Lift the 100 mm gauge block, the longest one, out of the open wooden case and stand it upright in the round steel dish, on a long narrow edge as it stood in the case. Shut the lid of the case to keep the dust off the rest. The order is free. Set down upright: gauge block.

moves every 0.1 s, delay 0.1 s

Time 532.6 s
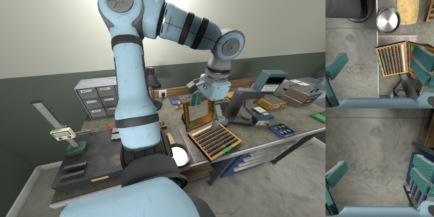C539 R644613212500600500475500597120e588575198 L539570326500600500474500597120e480500328

hold
R500502500 L500503500
R500509500e500509500 L500509500e500509500
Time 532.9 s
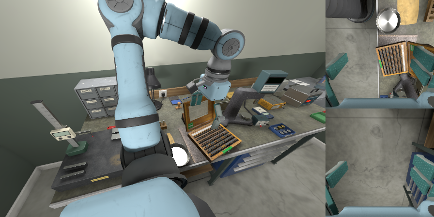C539 R644614212500600500475500597120e588575198 L539570326500600500474500597120e480500328

R500518500e500518500 L500517500e500518499
R500524500e500524500 L500523500e499524499
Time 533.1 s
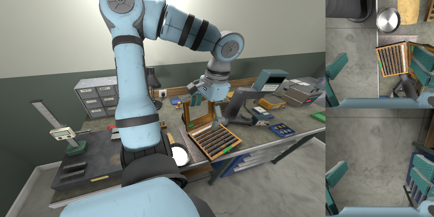C539 R644614212500600500475500597120e588574198 L539571326500600500474500597120e480499328

R500521500e500523500 L500522500e499523499
R500517500e500520500 L500517500e499520498
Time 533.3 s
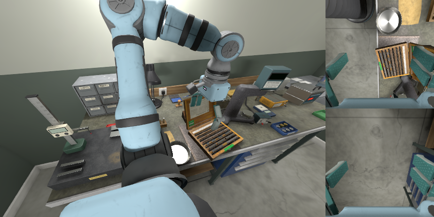C539 R644615212500600500474500597120e588574197 L539571326500600500474500597120e480499328

R500511500e500513500 L499511499e499513498
hold
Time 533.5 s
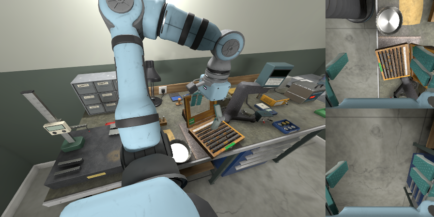C539 R643614212500600500474500597120e588574197 L539570326500600500474500597120e480499328

hold
hold
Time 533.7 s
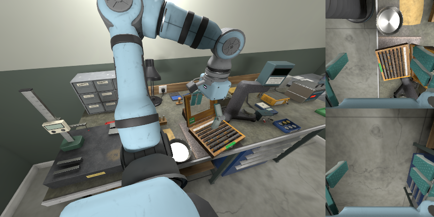C539 R644613212500600500474500597120e588575198 L539569326500600500474500597120e480500328

hold
hold
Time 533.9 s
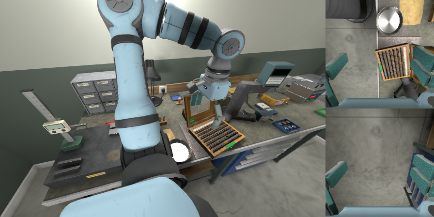C539 R644613212500600500474500597120e589575198 L539570326500600500474500597120e480500328

L504511509499499496460
L508523518498499492460
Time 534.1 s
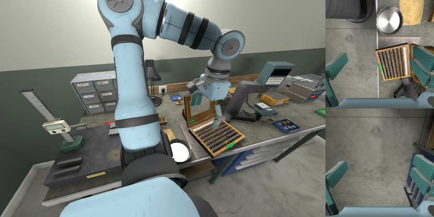C539 R644613212500600500474500597120e588575198 L539570327501600500474500597120e480500328

L511528522498498491460
L512528522499498491460
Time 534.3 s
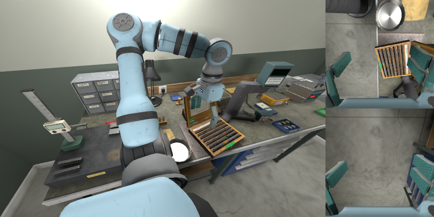C539 R644614212500600500474500597120e588575198 L541576331508600497473505596103e477510338

L514528520500498491460
L516527517501498492460
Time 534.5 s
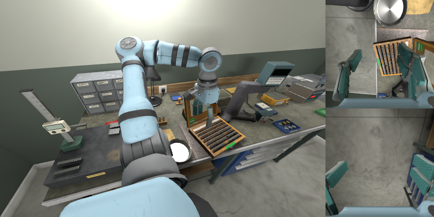C539 R644613212500600500474500597120e589575197 L544582336515599495472509596067e476523345

L516525515501497493460
L518524513501497494475
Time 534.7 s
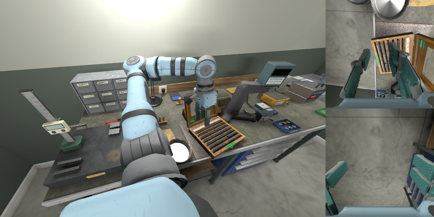C539 R644613212500600500474500597120e589575197 L548588340520598495472511595029e477537351

L519525513502498495500e513543504
L520525515502498496500
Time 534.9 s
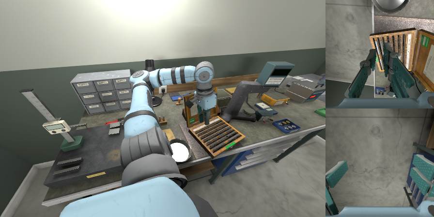C539 R644613212500600500474500597120e588575198 L552594343525597495470512595014e479551354

L524524515501497496500
L529526514501496496500
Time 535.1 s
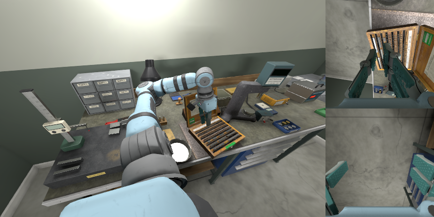C539 R644613212500600500474500597120e589575198 L556599346528596495470514594014e484563355

L535527514502496497500
L539527513503496498500
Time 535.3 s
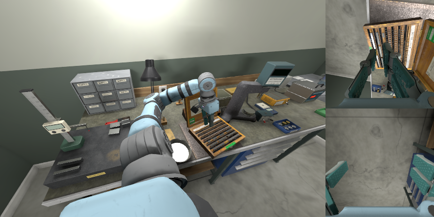C539 R644613212500600500474500597120e589575197 L563605349530595496467515593014e491576352

L542527511503496499500
L543525510503496500500
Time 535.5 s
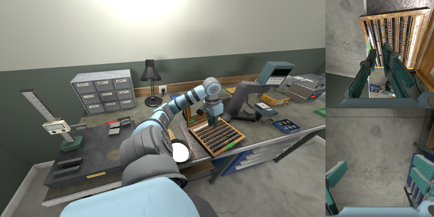C539 R644613212500600500474500597120e588575197 L572611352531595496465515593014e502588348

L544524508504495501500
L544523506505495502500
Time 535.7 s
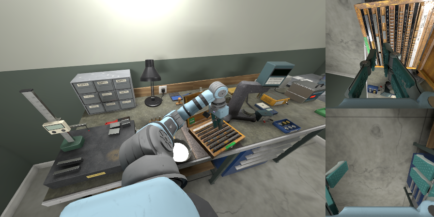C539 R644613212500600500474500597120e588575198 L581616355530595497463514592014e513594342

L543521504505496503500
L541520502506496504500
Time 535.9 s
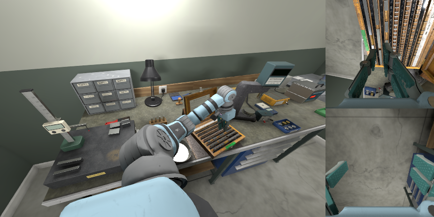C539 R644613212500600500474500597120e588575198 L591622356527596500460512591014e525595335

L537518500506496504500
L533516499506496503500
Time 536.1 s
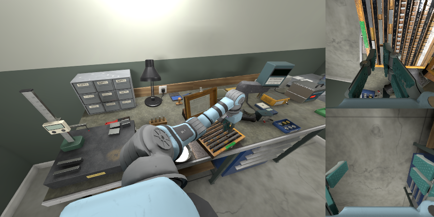C539 R644613212500600500474500597120e588575198 L599626357523597502457508590014e535593329

L527513499506496503500
L521511498505497502500
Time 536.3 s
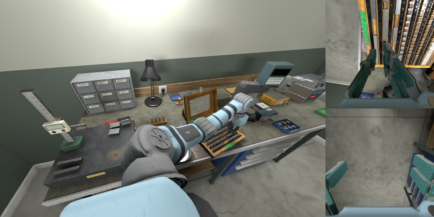C539 R644614212500600500474500597120e588575198 L606630356520598505455504589014e542589325

L513506498
hold
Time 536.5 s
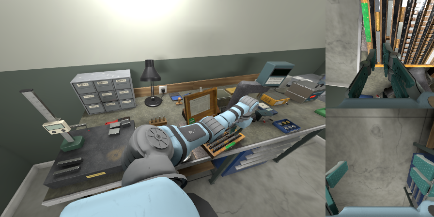C539 R644614212500600500474500597120e588575198 L609632356517598508453501588014e547585322

L501499501502500499500
hold
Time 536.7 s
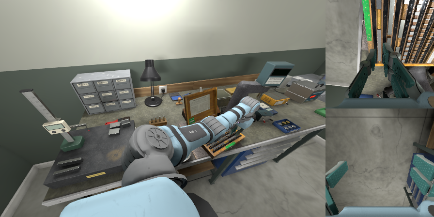C539 R644614212500600500474500597120e588575198 L610632356518598509453501588014e548584321

hold
L501511499
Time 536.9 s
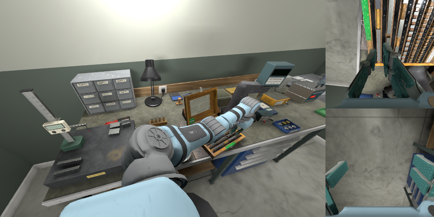C539 R644613212500600500474500597120e589575198 L610632356518598510453500588014e548585321

L502521498
L502521498
